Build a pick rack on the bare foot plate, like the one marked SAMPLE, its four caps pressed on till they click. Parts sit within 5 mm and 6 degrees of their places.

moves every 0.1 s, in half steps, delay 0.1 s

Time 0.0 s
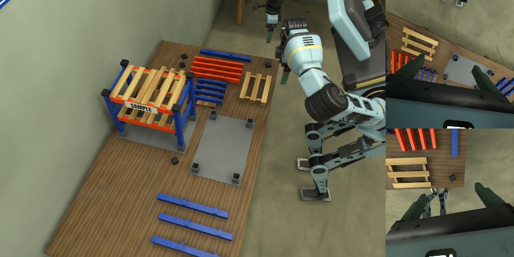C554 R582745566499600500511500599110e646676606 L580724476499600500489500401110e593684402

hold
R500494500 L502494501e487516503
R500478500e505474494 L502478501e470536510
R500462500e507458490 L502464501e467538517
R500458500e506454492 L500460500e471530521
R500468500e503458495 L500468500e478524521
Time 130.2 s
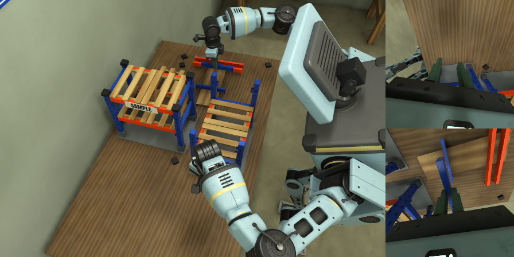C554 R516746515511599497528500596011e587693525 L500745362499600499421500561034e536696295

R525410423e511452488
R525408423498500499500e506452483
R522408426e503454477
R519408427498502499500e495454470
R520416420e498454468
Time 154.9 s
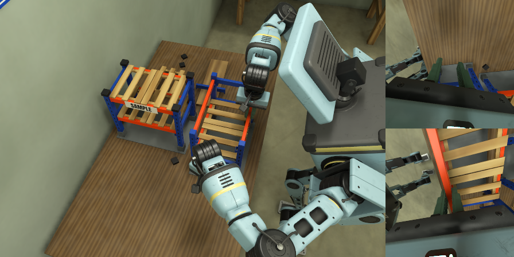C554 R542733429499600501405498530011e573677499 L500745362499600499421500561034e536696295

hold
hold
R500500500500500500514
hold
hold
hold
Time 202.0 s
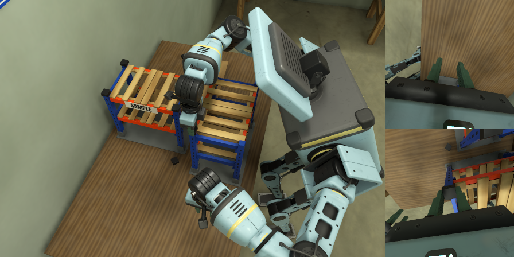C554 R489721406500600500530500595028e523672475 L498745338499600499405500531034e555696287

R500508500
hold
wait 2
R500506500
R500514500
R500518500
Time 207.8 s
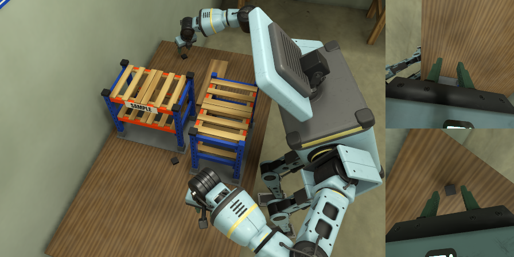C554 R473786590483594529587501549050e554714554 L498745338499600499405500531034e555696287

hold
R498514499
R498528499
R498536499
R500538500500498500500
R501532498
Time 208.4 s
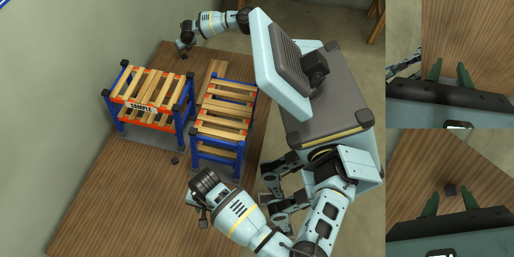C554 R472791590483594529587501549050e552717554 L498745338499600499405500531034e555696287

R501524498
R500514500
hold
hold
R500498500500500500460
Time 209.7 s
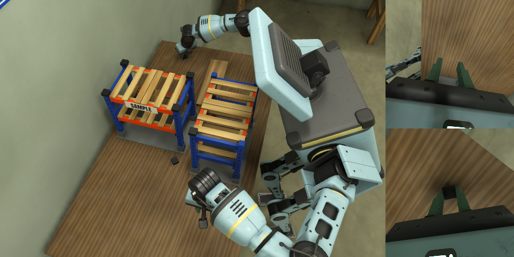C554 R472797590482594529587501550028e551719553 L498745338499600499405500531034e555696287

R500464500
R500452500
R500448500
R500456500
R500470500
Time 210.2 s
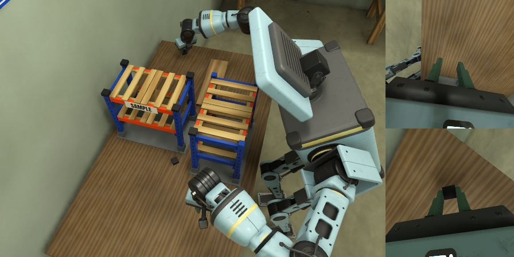C554 R473787590482594529587501550028e554716554 L498745338499600499405500531034e555696287

R500486500
R500496500
hold
hold
B499501497
B499505490
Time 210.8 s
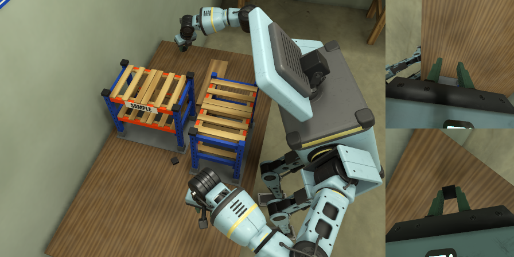C554 R473783590483594529587501550028e555714555 L498745338499600499405500531034e555696287

B498511480
B497516469
B495521459
B495525452
B494529444
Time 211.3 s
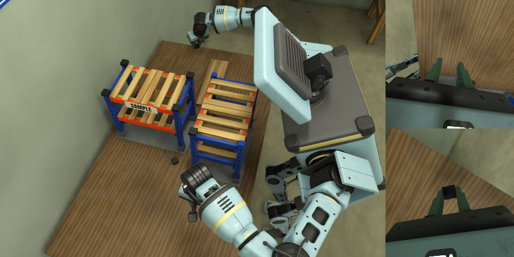C554 R499783597486594531592501538028e575714552 L491744344499600499410500543034e540696286

B494532438
B494534434
B494535431
B494536430
B494536430
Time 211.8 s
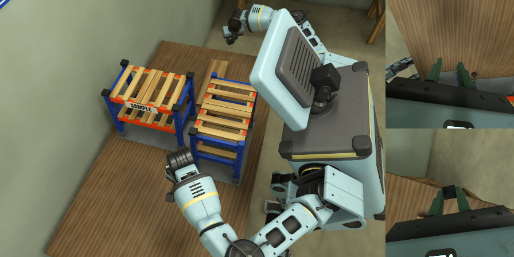C554 R545783602494594533599501516028e606714542 L480745357499600499422500563034e518696289

B494534433
B494532437
B494529443
B495526448
B496522456
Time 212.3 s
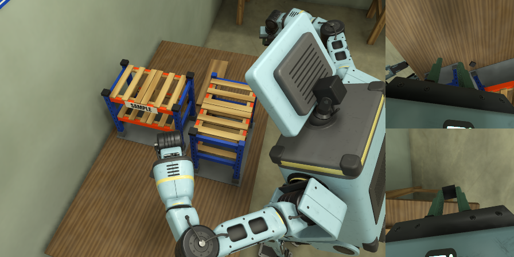C554 R595783595502594534600501492028e640714521 L472745373499600499440500580034e492696298

B496518466
B497512476
B498507486
hold
hold
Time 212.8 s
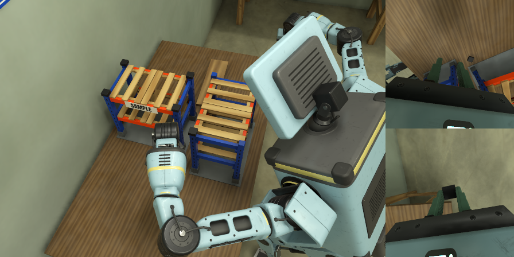C554 R614783588505594533598501482028e654714509 L470745380499600500448500585034e480696305

hold
hold
hold
R481488484498492499500
R458474468494484499500
R438458451491476500500
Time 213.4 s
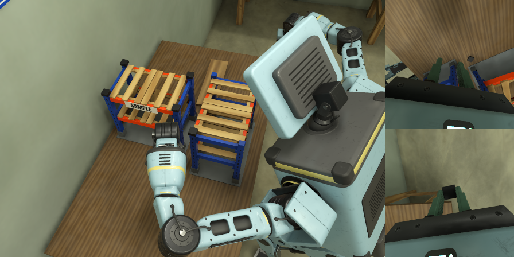C554 R612782587505594533599501484028e654714509 L470745381499600500448500585034e480696305

R423450439489470499500
R417442434489468499500
R416440431488468501500e485474499
R417438429490468502500e482470500
R417438429492470503500e477474502
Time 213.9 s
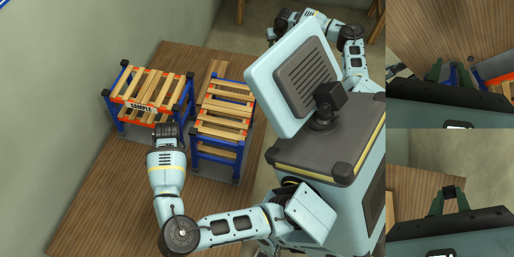C554 R590766569496597524599500515028e652707509 L470744381499600500448500585034e480695305

R420438428493470501500e476472499
R420432428495472502500
R422432427496474503500
R424434428496474503500
R425434426496474503500
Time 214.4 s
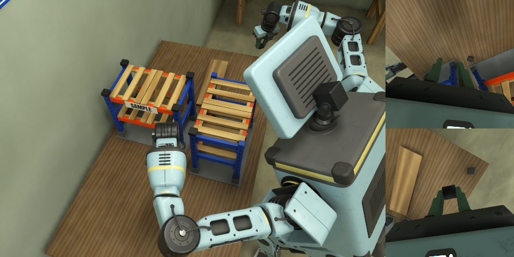C554 R568748549489598518591503541028e643700509 L470745381499600500448500585034e480696305

R426434425498476504500e458466495
R427436423500476504500e453460492
R428440421501476503500e452464489
R428444417501478503500e448466487
R429448415501480503500e445468486
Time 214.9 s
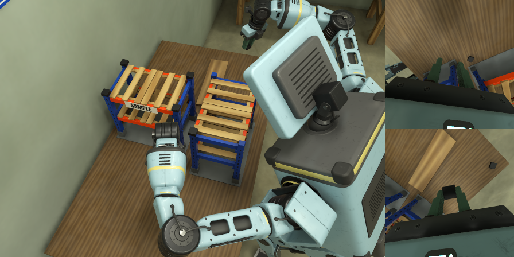C554 R548730527483597514579505561028e630690506 L470745380499600500448500585034e480696305

R428452412503478504500e444470483
R428460408503478504500e441470479
R429466406505478503500e441470475
R430470404505476503500e438472471
R430476400504474504500e437478469
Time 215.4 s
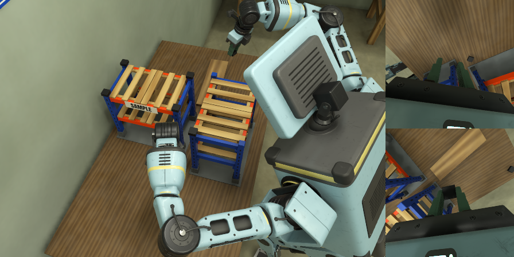C554 R528719502478596514564504577028e613681500 L470745381499600500448500585034e480696305

R433482401506470505500e440482468
R442492415506466505500e450492475
R452500431506462505500e462496481
R472508459506468505500e479502492
R487508482504478504500
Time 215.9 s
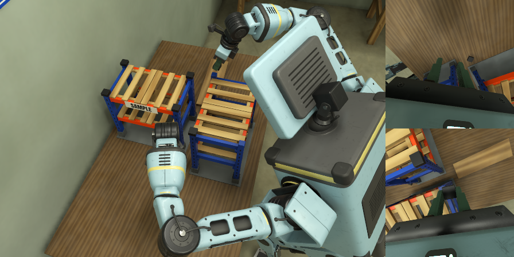C554 R512716479470595512537501593028e601679493 L470745380499600500448500585034e480696305

R496504496501488503500
hold
hold
R500510500
R500518500502498501500
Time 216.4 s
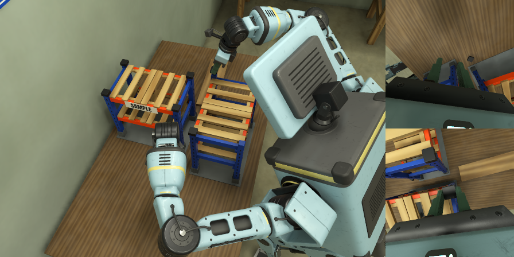C554 R511717477467594510530500595028e601680494 L470745380499600500448500585034e480696305

R502520501
R502516501500500500500
R500514500
R500512500
R500508500
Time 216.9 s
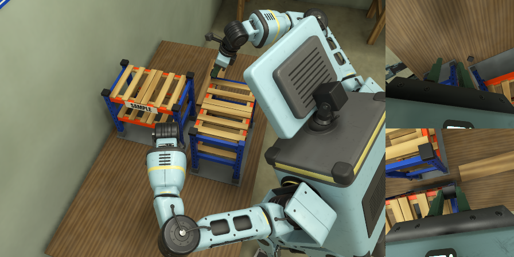C554 R511722477467594511530500595028e601682495 L470745380499600500448500585034e480696305

hold
hold
R500508500
R497514501
R497520501
R497524501
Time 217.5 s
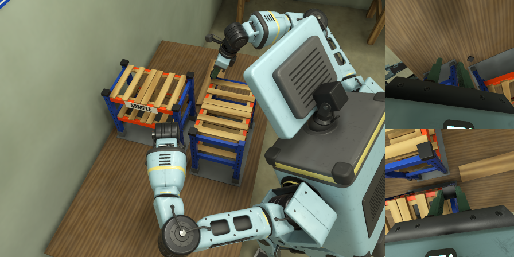C554 R511722477466593511530500595028e601683496 L470744380499600500448500585034e480696305

R499526502
hold
hold
R499514502
R500504500499500497513
R500502500
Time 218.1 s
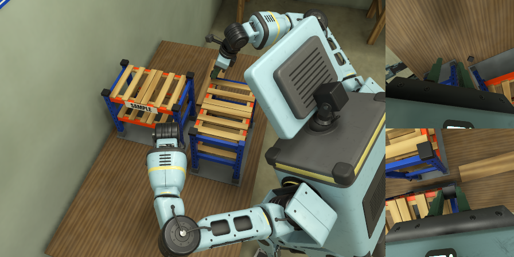C554 R511723477466594511530500595028e601683496 L470745380499600500448500585034e480696305

hold
hold
hold
hold
hold
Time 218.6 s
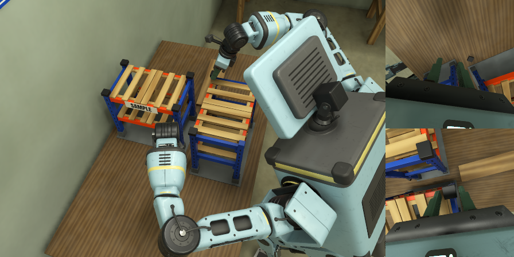C554 R511723477467594511530500595041e601683496 L470745381499600500448500585034e480696305

hold
R500476500
R502456501501498498509
R504458504500494496500e497478487
R511472514500490491500
R529486539499488488500
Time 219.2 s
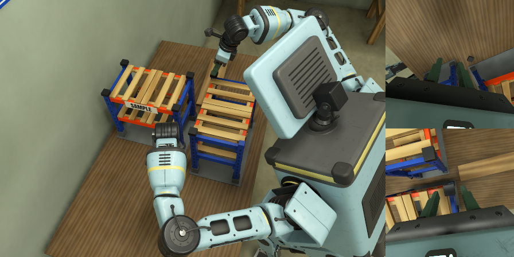C554 R512715479470595510526498597050e601679494 L470745380499600500448500585034e480696305

R547496566499488488500
R561506589498490490500
R568514597497494492500e560520532
R569522595498498495500e563520530
R569530593497498496500e563528530
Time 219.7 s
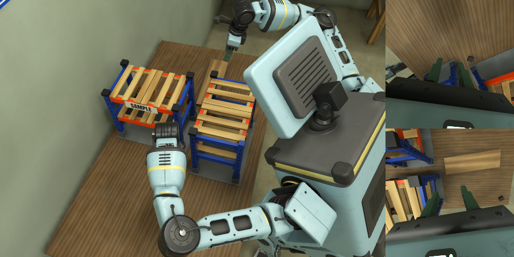C554 R529717502477597506518498598050e615685502 L470745381499600500448500585034e480696305

R569546586498498495500e563534527
R569558582500496496500e562538524
R570564575500494496500e562538520
R573564573500492496500
R575562574501492494500
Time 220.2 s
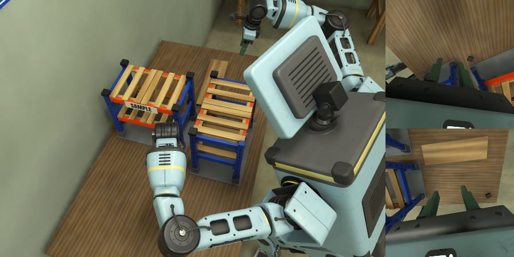C554 R546730522481598504514499599050e629693507 L470745381499600500448500585034e480696305

R577560574501492494500
R576558576501490494500
R576558576503490495500e541524503
R576558576504490493500e536518500
R575562574502490492500
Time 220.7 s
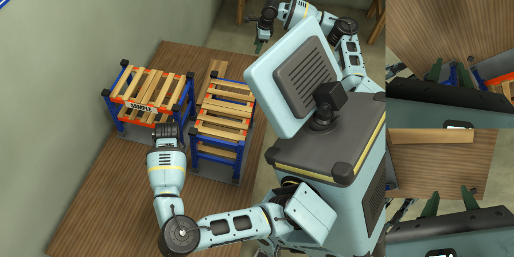C554 R569749545486599503504497600050e645703509 L470745380499600500448500585034e480696305

R572568570500488491500
R567574567500488491500
R561582562500488491500
R554590554500486491500
R542594541500486491500e482526504
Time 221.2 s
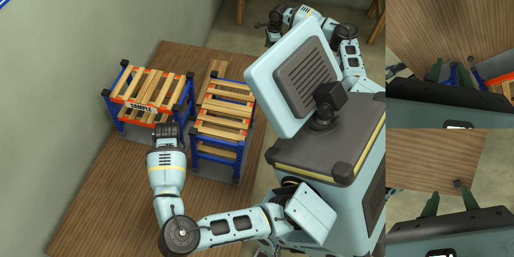C554 R586768562494600502493498600050e647710510 L470745380499600500448500585034e480696305

R529590528499488493500
R515568514499490493500
R504548504500494496500
R502524501501498498500
hold
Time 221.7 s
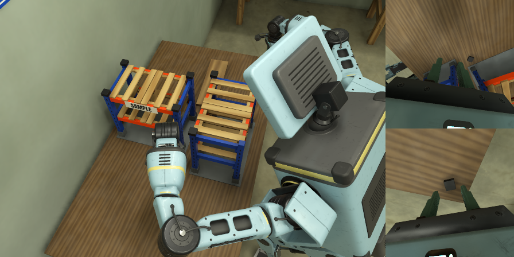C554 R591787567500600500484500599050e642717511 L470745381499600500448500585034e480696305

hold
hold
hold
R500522500
R500544500500498500500
R497550501
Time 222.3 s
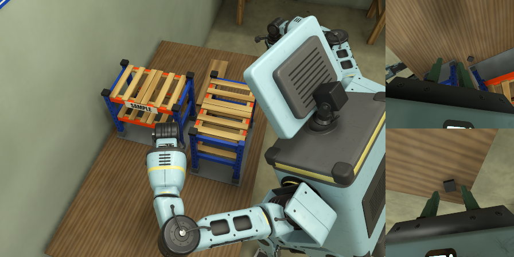C554 R591791567500600500484500599050e641718511 L470745380499600500448500585034e480696305

R497540501
R500522500
hold
hold
R500500500500500500460
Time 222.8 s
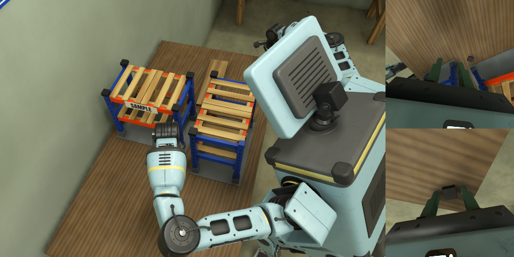C554 R591797567500600501483499599050e639722511 L470745380499600500448500585034e480696305

R500500500500500500460
R500500500500500500460
R500500500500500500470
hold
hold
R500484500
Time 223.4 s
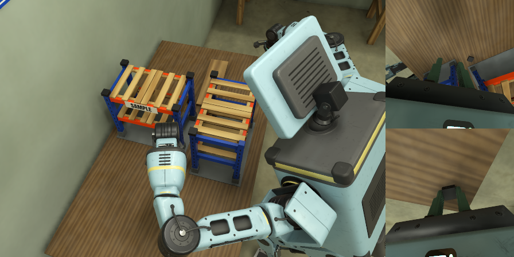C554 R591797567500600500483499599028e639722511 L470745381499600500448500585034e480696305

R500464500
R500450500e509474500
R500448500e509474500
R500456500e507478499
R500470500e505486498
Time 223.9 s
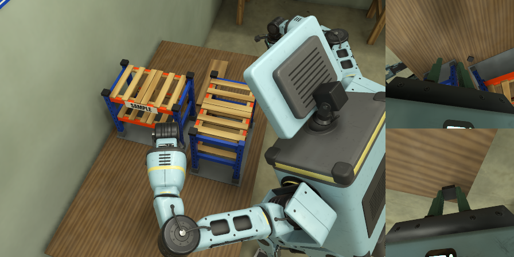C554 R591787567499600501483499599028e641718511 L470745380499600500448500585034e480696305

R500484500
hold
hold
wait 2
R494476490500502500500
R488448474500506500500
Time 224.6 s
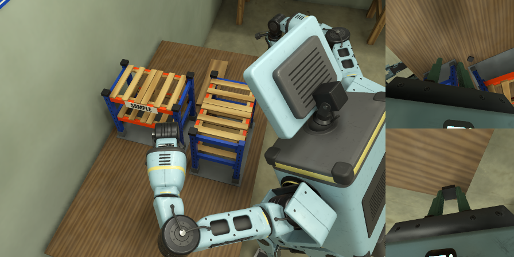C554 R591783567500600500483500599028e642716511 L470745381499600500448500585034e480696305

R479428449498510499500
R472420427498512499500
R464416415498514499500
R464416412498514499500
R464416410498512499500e504468496
